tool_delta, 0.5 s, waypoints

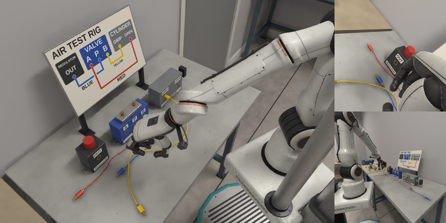R -62 825 545, 0 100 -2, -99 0 15, 14, tips 24 41 155, 25 92 157, 9 61 105, -14 57 94, -30 56 85. Base. Camera 957, 0 74 68, 100 0 0

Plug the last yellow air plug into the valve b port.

R598517561501499433500t500500500i501500500m500500500r500500500l500500500 B500500500
